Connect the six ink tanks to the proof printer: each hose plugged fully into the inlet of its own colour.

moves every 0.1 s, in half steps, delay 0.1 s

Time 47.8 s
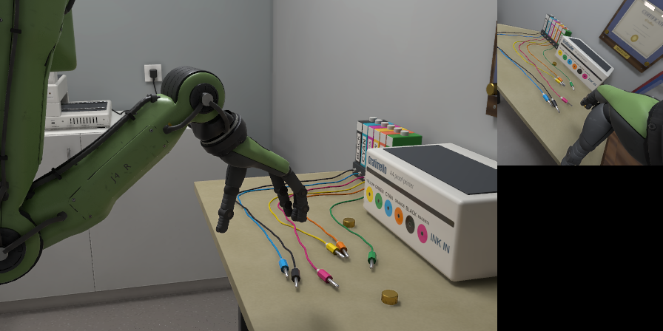C516 R503574436500600500588500547096t515488623i521606624m504606625r487607622e428561392

hold
E492500
E472500
E441499
E407499
E377499
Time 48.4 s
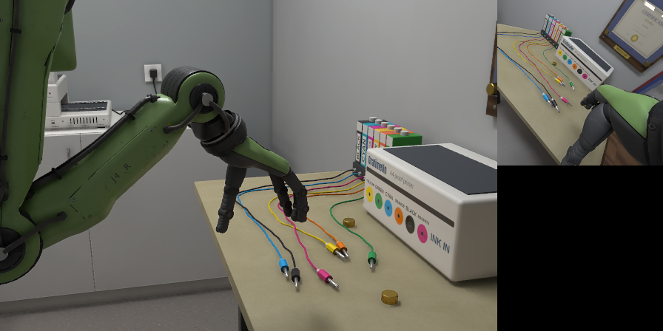C516 R503574436500600500588500547096t515488623i521606624m504606625r487607622e428561392

E354499
E341498
E338498
E346498
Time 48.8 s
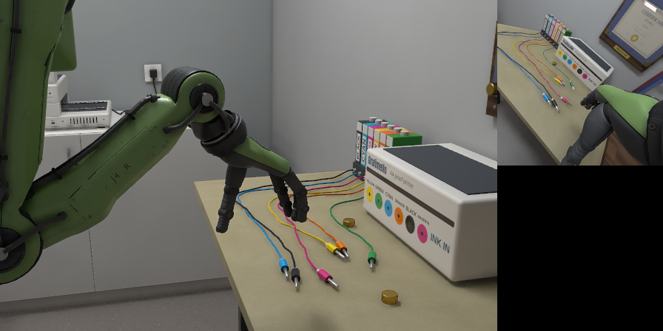C516 R503574436500600500588500547096t515488623i521606624m504606625r487607622e428561392

E364499
E392499
E427500
hold
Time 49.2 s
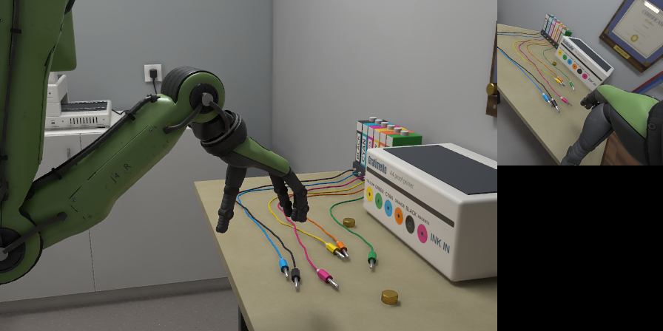C516 R503574436500600500588500547096t515488623i521606624m504606625r487607622e428561392

hold
hold
hold
hold
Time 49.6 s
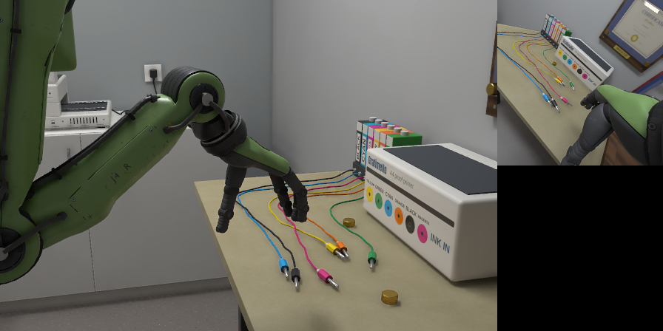C516 R503574436500600500588500547096t515488623i521606624m504606625r487607622e428561392

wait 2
B500500502
B502500510
B504500521
R501500502 B506500534
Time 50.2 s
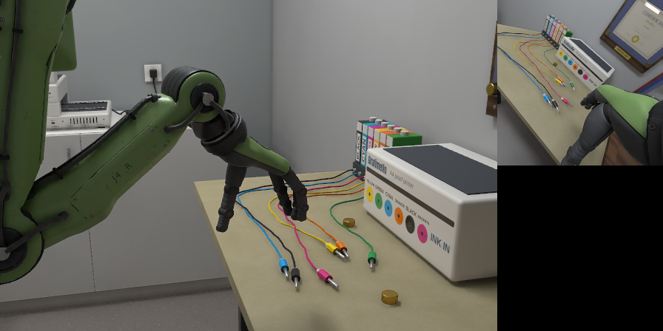C516 R503574438500600501587500548096t515488623i521606624m504606625r487607622e428561392

B508500545
B510500554
B512501563
R501500502 B513501570
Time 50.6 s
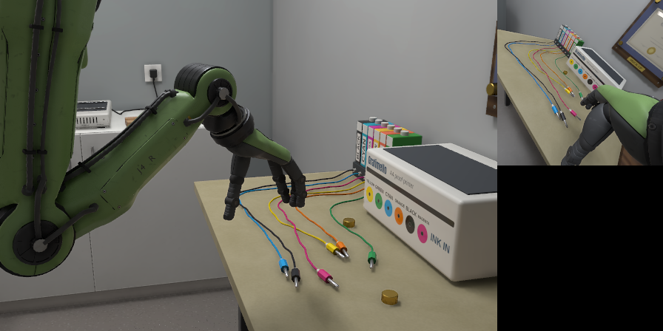C516 R505574452500600501580500559096t515488623i521606624m504606625r487607622e435561396

B514501576
R499500503 B515501580
B515501583
B516501585
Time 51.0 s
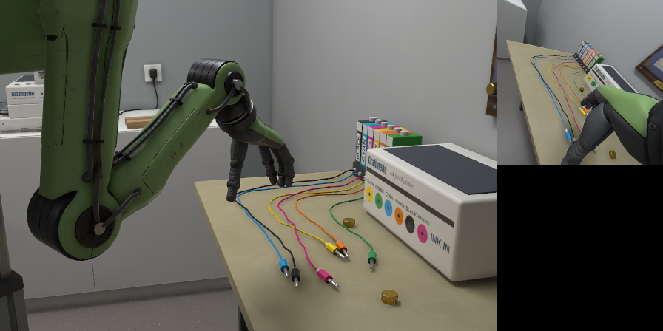C516 R502574476500600501565500576096t515488623i521606624m504606625r487607622e446561406

B515501584
B515501582
B514501578
B514501573
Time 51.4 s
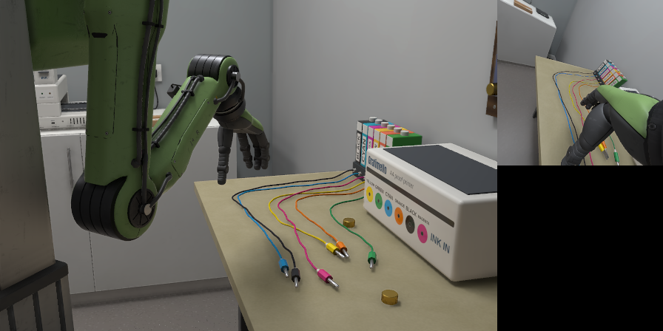C516 R494574500500600500546500589096t515488623i521606624m504606625r487607622e455561419

B512501566
B511501557
B509501548
B507501537
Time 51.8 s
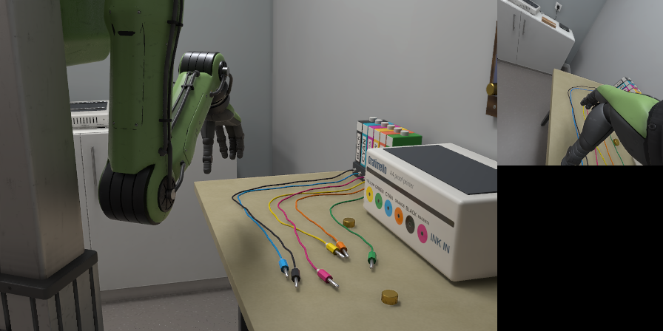C516 R483574517500600500529500596096t515488623i521606624m504606625r487607622e460561431

B505500526
R501500498 B503500515
B498500508
R501500498 B488500514
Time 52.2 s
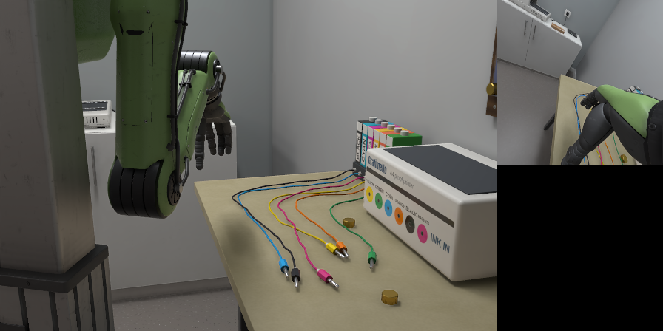C516 R479574523500600500523500597096t515488623i521606624m504606625r487607622e462561437

B475500528
B461499546
R496496494 B449498560
B441496570
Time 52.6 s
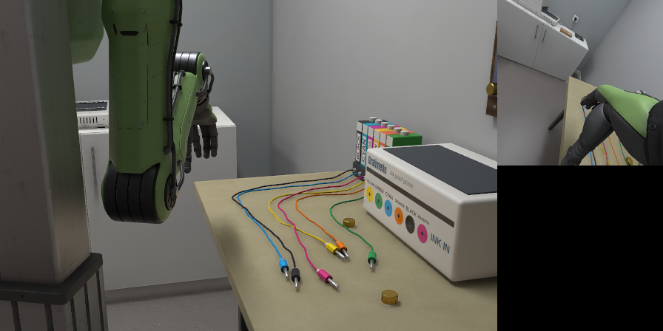C516 R470574517500600500514500599096t515488623i521606624m504606625r487607622e461561431

B436496575
B435496575
B438496572
B444496567
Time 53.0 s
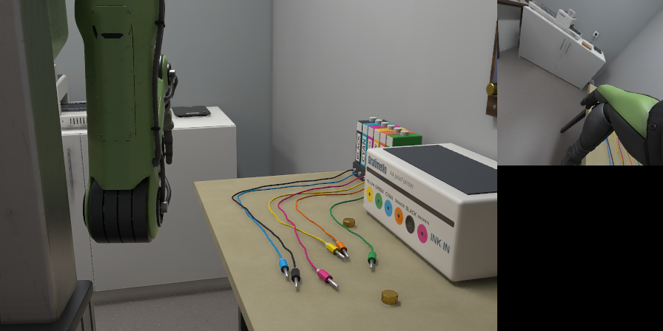C516 R451574499500600500493500600096t515488623i521606624m504606625r487607622e460561414

B453497555
B465498539
B479499523
hold
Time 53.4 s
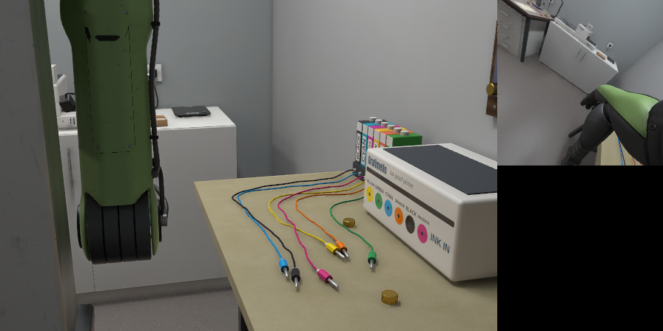C516 R440573485499600500479499598096t515488623i521606624m504606625r487607622e461561401

R500504506
hold
hold
R500498497
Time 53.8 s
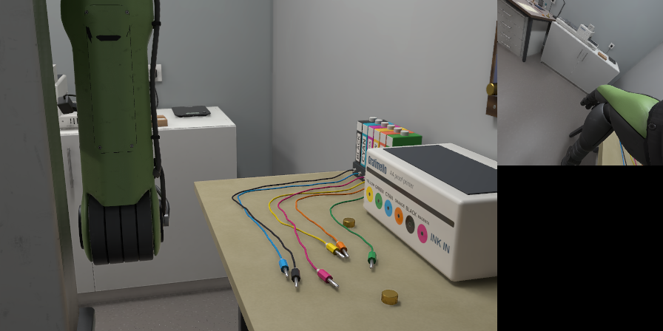C516 R439574485500600500478500598096t515488623i521606624m504606625r487607622e462561400

hold
hold
hold
hold
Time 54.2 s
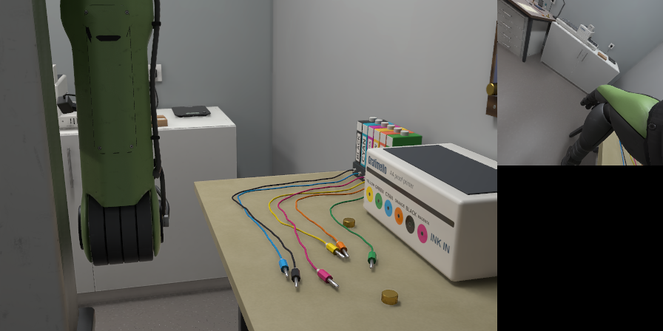C516 R439574485500600500478500598096t515488623i521606624m504606625r487607622e462561400

Ri498500500m500487500r500495501
Ri496500500m500461491r500472499
Ri495500500m501443468r501440477
Rm502452453r502441452
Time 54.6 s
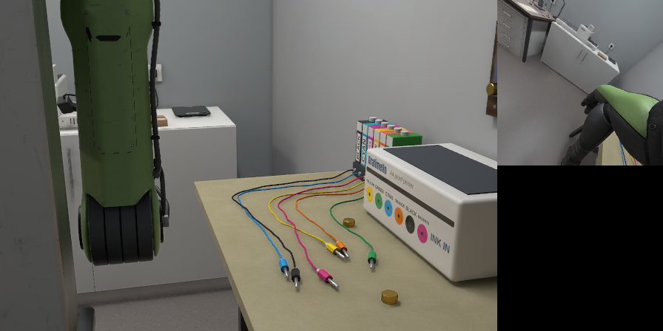C516 R439574484500600500478500598090t515488623i518605624m504580622r487589622e462561400

Ri498500500m502476459r504465451
Rm501494478r502491466
Rr500499487
Rr500500494
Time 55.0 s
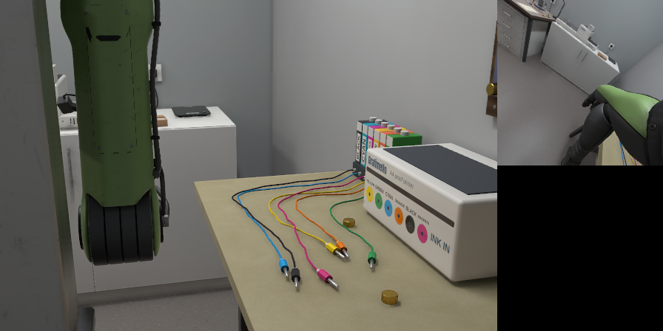C516 R439574484500600500478500598072t515488623i516605624m506544575r490540570e462561400

R504502501499502499500t500506501i499494501m500500499
R516508504497506497500t500512501i499489501r500500499
R534516510493512496500t500512501i500488501
R557524515488522492500t500513500i500487500
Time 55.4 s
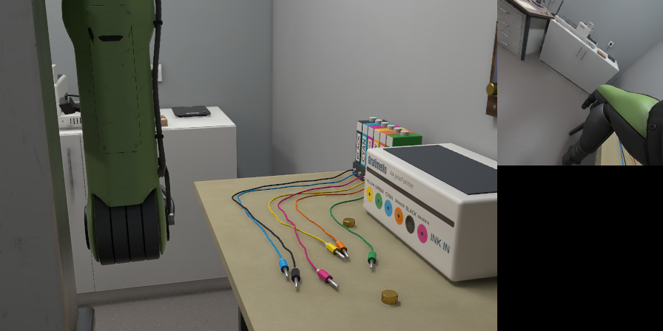C516 R441575485501600499481501598059t515496624i515597625m506544574r490540566e463561400

R577528521486530489500t500513500i500487500
R587532522485534486500t500513500i500487500
R588530520485536486500t500513500i500487500
R588528517487538485500t500512500i500488500
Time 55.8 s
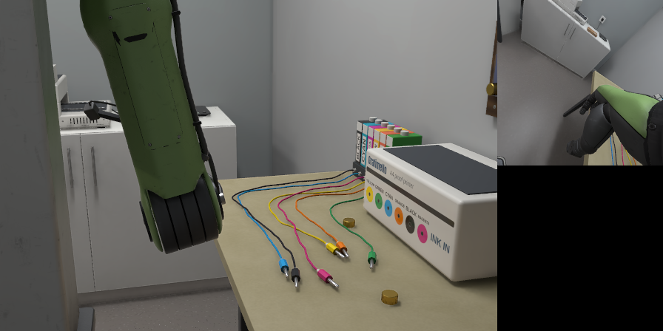C516 R457581488507599488502512599036t515511624i515581625m506544574r490540566e479560408

R590526516487538485500t500510500i500489500
R588526515488536483500t500509500i500495500
R587526513488536483500t500502500i500496500
R587524510488536483500t500503500
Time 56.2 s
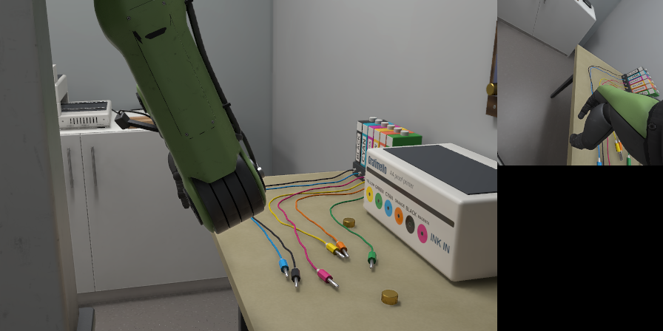C516 R475587491512596476529519594019t515523624i515570625m506544574r490540566e492556415

R587524510488538483500i500496499r500500499
R585524509488536483500t500501500i500499500r501500500
R587524508490536485500t500503500i500497500r500500499
R585522506491536483500t500501500i500501501r500500501
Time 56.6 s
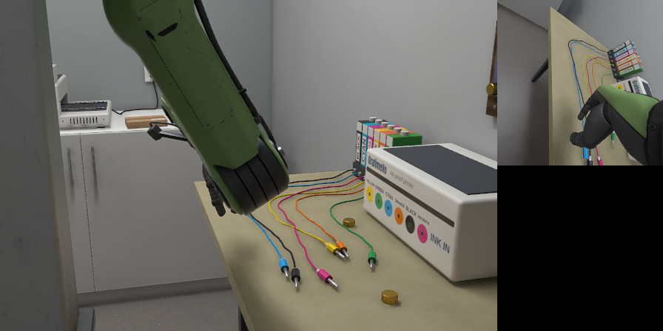C516 R492592493515592464555522581016t515525624i515568625m506544574r490540566e500552422

R586520505491538483500
R586518505491538483500
R586518502491536483500
R588518498491536483500r500500499
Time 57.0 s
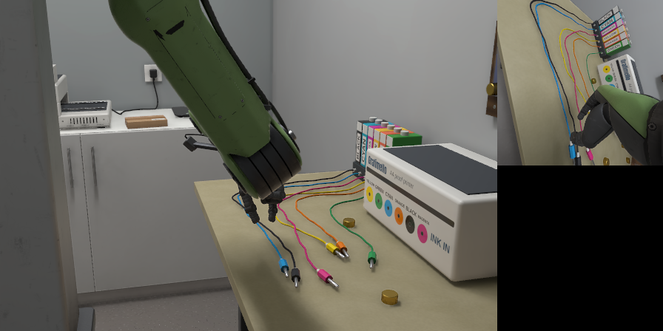C516 R509596493514588454577519561015t515526624i515568626m506544574r490540567e504549428

R588516495491536483500
R588514495491538483500
R587512492493538485500
R587510489493538485500
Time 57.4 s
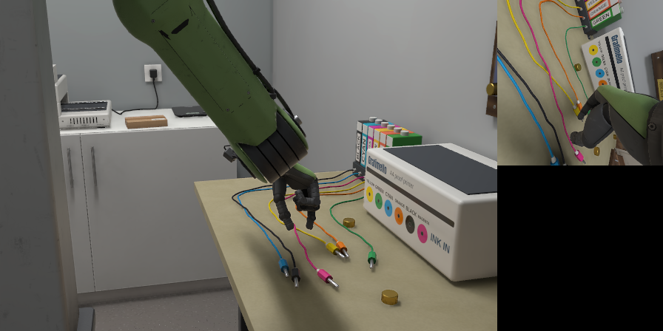C516 R527599492510583445592514537016t515526624i515568626m506544574r490540566e507545435

R589506485494538486500
R590504481494538486500
R588502476495538487500
R584502472495536487500
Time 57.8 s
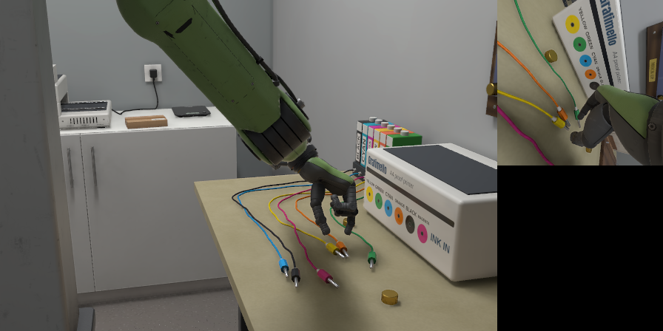C516 R545601489502580440599506510016t515526624i515568626m506544574r490540566e509541444

R573502473498532490500
R552504477501522493500
R532504484501514496500
R514504491
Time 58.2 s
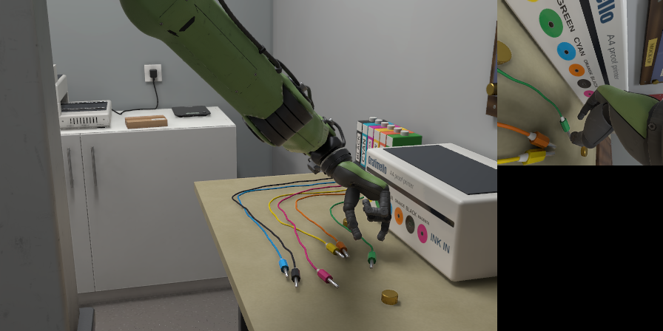C516 R558602485494579439600500490016t515526624i515568626m506544574r490540566e511536451

R505502494501502499500
hold
hold
hold
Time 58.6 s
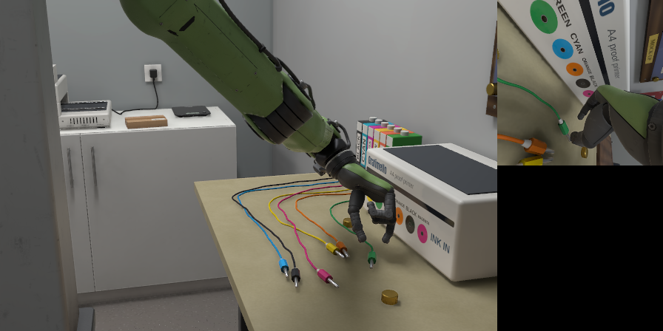C516 R559602484494579440599499488016t515526624i515568626m506544574r490540566e511535452

hold
hold
R499500499500500500500
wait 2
R499506501t500502500i500497500
R499514501503498500500t500504499i500495499
R499526501504496501500t500502500i500498500
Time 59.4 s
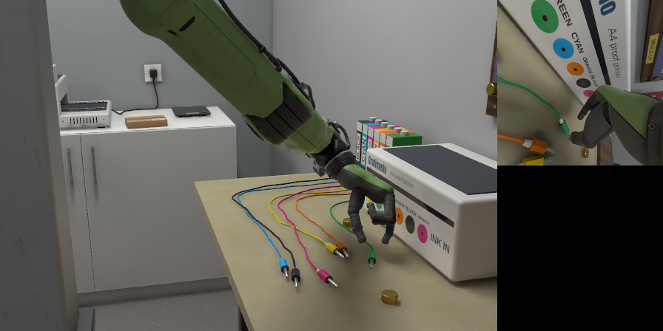C516 R559603484494580440599499488014t515526624i516567626m506544574r490540566e511535452

R500534500506496503500
R500534500507498501500
R500528500507498501500t500503500i500495500
R499520499t500504500i500494500
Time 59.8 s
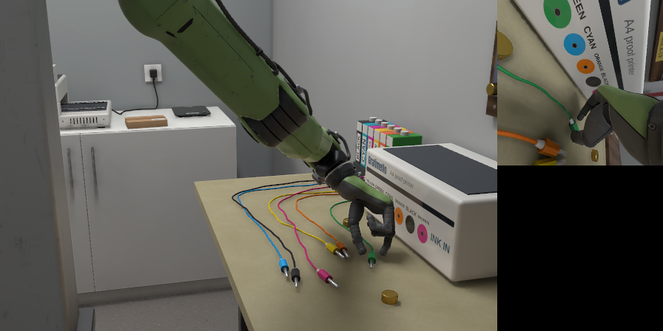C516 R559610484494582443600501490012t515528624i516566626m506544574r490540566e509537452

R499512501503498500500t500504500i500493500
Rt500504500i501493500
Rt499504500i501492499
Rt499504500i501490499
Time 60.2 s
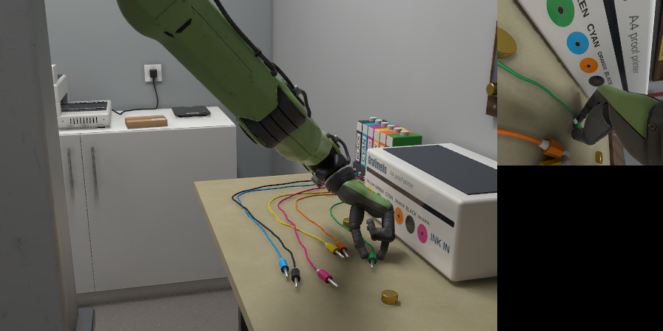C516 R559611484495583445600501491006t515532624i515562627m506544574r490540566e509537452

R499506499t500502499i501492498
Rt501507498i502488496m500500498r500500499
Rt502513496i503484494m500500497r500500497
Rt502514495i503484494m500500497
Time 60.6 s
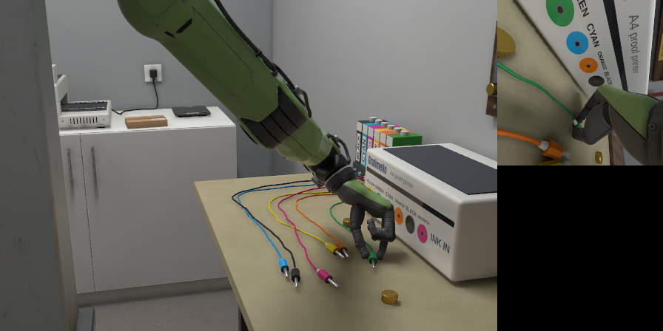C516 R559611484495583445600500491004t515532625i516559627m506544573r490540565e509537452

Rt503515495m500500497r500500497
R496504502i503484495m500500497r500500497
R496496502499500501500t502513496m500500497
R497486503496502502500m500500497r500500497
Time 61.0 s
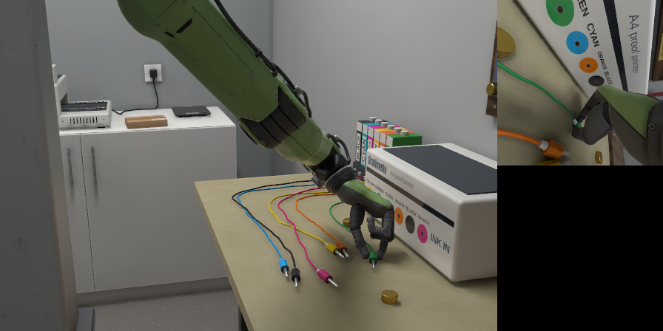C516 R559611484495583444600500491003t515534624i516559627m506544569r490540561e509537452

R502472504494500500500t501511497i501486495m500500497r500501497
R503462508496496499500t501507498i500490497m500500497
R503468514497484500500t501506498i501492497m500500497
R505478521501474501500t501508498r500501499
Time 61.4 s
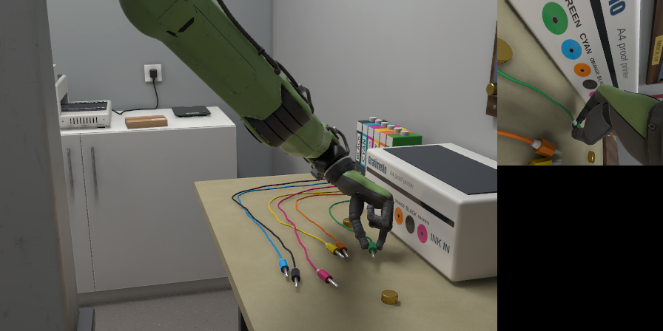C516 R559605485496581442600500493004t515532624i516558626m506544566r490541558e510536451

R504490528503466503500i501493498m501500500r500501500
R504494531506462503500t502509498m500500501
R502498532506460503500
R502498532506460503500
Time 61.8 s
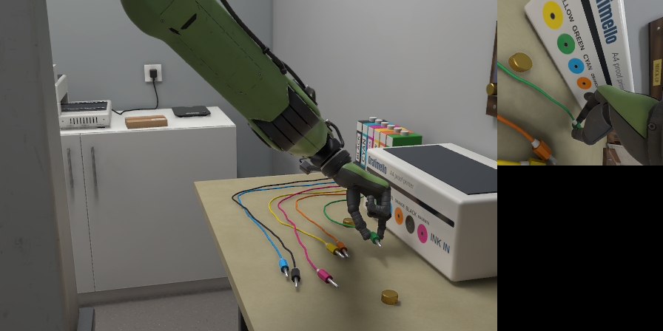C516 R561603491509583444598501518004t516532624i516559627m507544565r490542558e513537446

R499498533507460501500
R499498533507460501500
R498498531506460500500
R497498533506458500500
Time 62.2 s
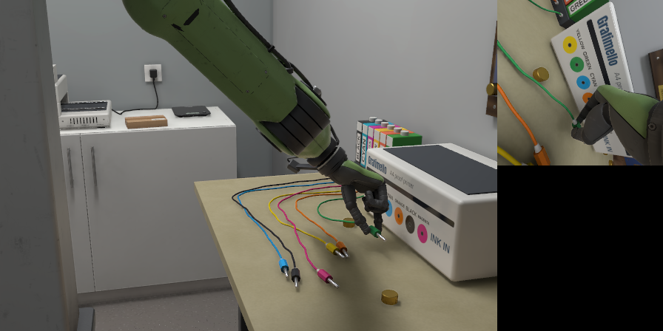C516 R561603497523585452589501545004t516533624i516559627m506544566r490542558e515537441

R495498531506458500500
R494500530506460500500
R492500529506460500500
R489500529506460500500
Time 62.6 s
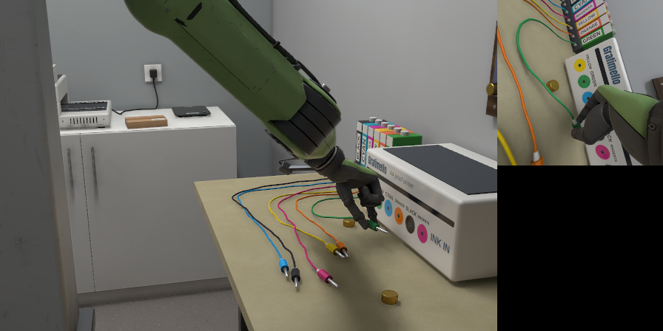C516 R561603504536586464573498569004t516533624i516559627m506544566r490542558e518536435

R488498527507458498500
R488498527507458498500
R488498524506460497500
R485498524506460497500
